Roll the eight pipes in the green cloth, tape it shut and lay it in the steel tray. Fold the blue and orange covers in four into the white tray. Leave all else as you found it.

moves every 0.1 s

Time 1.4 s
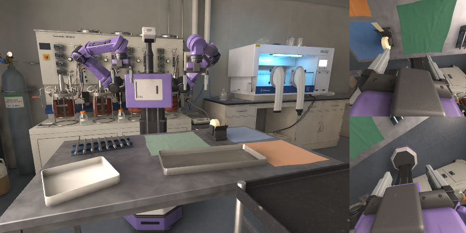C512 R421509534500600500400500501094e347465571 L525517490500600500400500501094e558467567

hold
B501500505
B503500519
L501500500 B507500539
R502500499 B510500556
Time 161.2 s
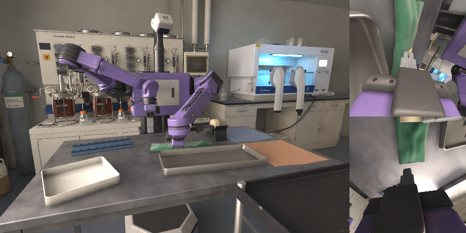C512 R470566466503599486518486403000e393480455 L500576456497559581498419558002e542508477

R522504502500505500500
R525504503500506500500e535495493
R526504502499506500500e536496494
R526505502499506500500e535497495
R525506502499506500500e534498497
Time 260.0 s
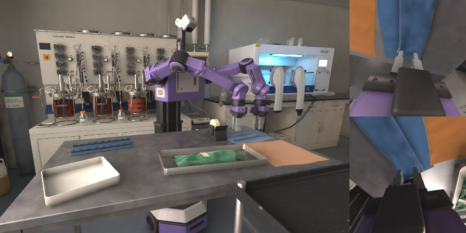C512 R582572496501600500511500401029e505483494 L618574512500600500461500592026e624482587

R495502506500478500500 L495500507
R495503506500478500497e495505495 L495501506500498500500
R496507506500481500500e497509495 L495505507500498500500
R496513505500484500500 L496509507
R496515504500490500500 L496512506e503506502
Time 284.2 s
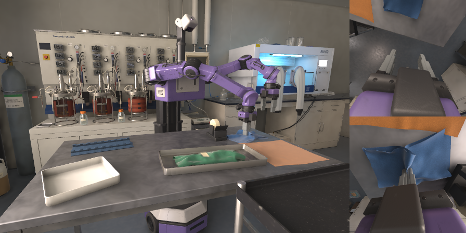C512 R598581505500600500411500454003e523490512 L639552529500600500463500593062e630474610

R492482517500500500500
R493479514
R495479510
R496483507
R498490504
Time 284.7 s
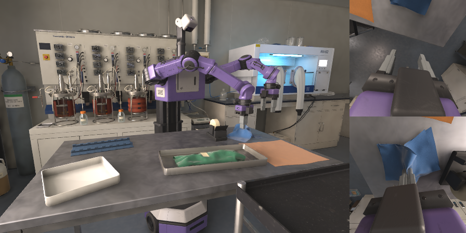C512 R596573510500600500411500454003e521480512 L639552529500600500463500593062e630474610

hold
hold
hold
R500495500
R500489500
R499480500e495490497
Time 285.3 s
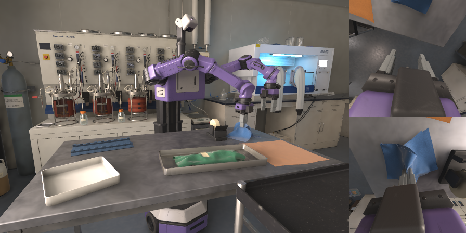C512 R596571510500600500411500454003e521478512 L639552529500600500463500593062e630474610

R499475500
R499471499
R499469499
R498467500
R497465500
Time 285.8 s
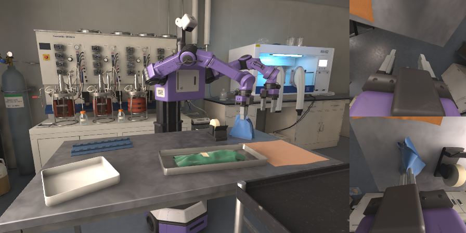C512 R595559510500600500411500454003e518472512 L639552529500600500463500593062e630474610

R497463499
R496462498e489483499
R496467499
R497474500
R498484499
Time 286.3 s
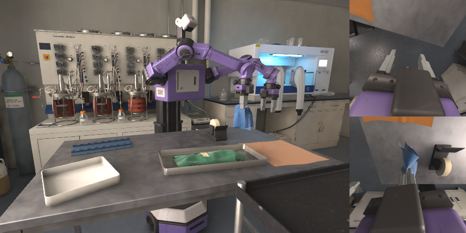C512 R594544510500600500411500454003e514465512 L639552529500600500463500593062e630474610

hold
hold
hold
hold
hold
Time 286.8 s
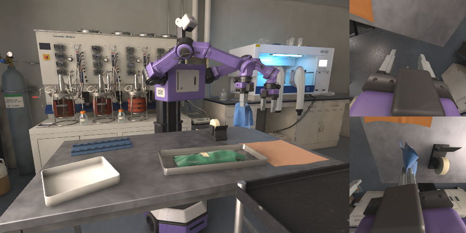C512 R594542509500600500411500454003e513464512 L639552529500600500463500593062e630474610

hold
hold
hold
hold
B503500496
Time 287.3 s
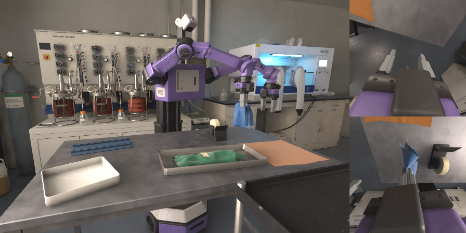C512 R594542510500600500411500454003e513464512 L639552529500600500463500593062e630474610

B514500484
B530499466
R500502496 L501502495 B546498449
R501504492 L501504491 B555497439
B556497438
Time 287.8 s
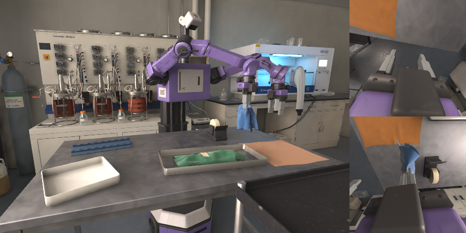C512 R590542486500600500406500466003e511464498 L638552500500600499475501597062e639474580

B550497444
B538498458
B521499477
L500497506 B511500498
R501498506 L501497507 B517500515
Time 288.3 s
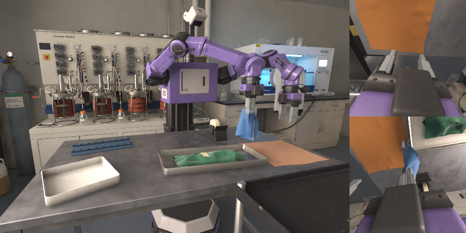C512 R584542460500600501403500478003e506464483 L632552468500600500487500599062e644474549

B533501528
R504502497 L503502498 B548501537
B555502542
L503504495 B555502541
B547501537
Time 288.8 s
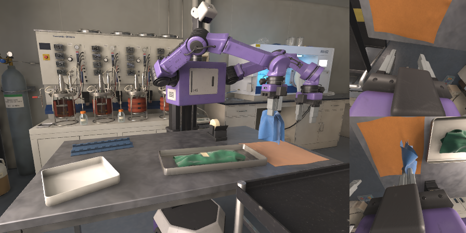C512 R607543449500600501406500466003e527464463 L654553463500600500475500597062e655474545

B532501525
B515500513
R495497503 L496497502
hold
hold
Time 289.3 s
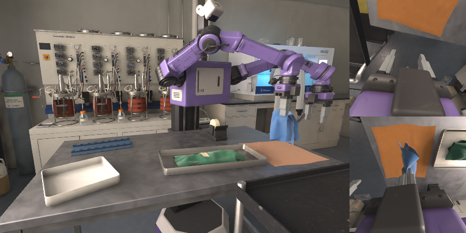C512 R615542447500600500408500461003e535464455 L661552463500600500470500596062e659474543

hold
hold
hold
hold
hold
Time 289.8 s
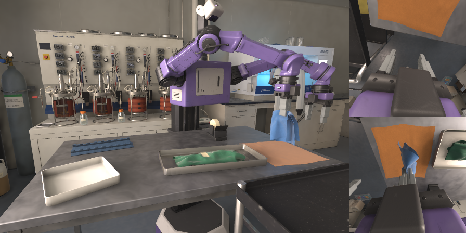C512 R615542446500600500408500462003e535464455 L661552462500600500471500596062e659474543

hold
hold
hold
hold
hold
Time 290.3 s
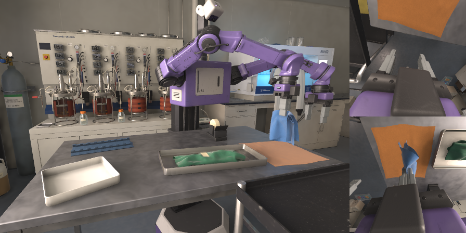C512 R615542446500600500408500462003e535464455 L661552462500600500471500596062e659474543

hold
hold
hold
hold
hold
